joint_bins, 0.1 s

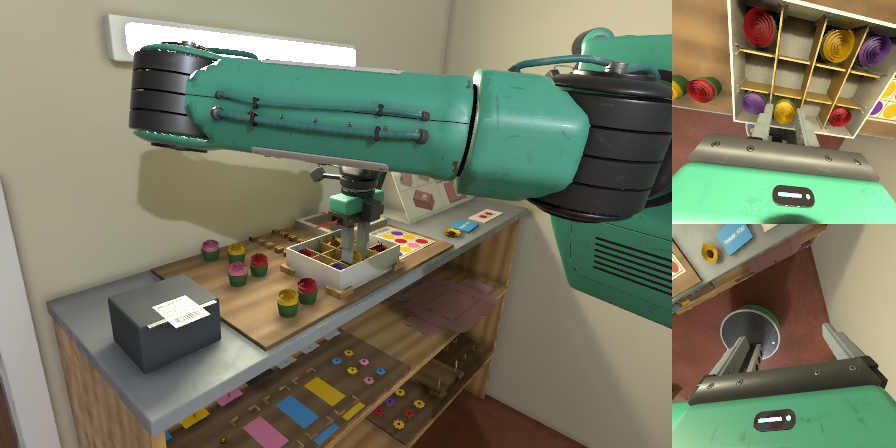R joints 145 79 -126 124 -72 100 -137, 413 -406 1074, 0 0 -100, 0 -100 0, 110. L joints 95 45 -106 119 -93 77 -93, 488 180 868, -1 0 -100, 23 -97 0, 32. Torso joints 585. Base. Camera -106 654 1195, 77 -55 -33, -57 -82 4

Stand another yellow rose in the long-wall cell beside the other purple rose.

128 128 128 128 128 128 128 255 127 128 128 128 127 128 128 74 128 128 128 128
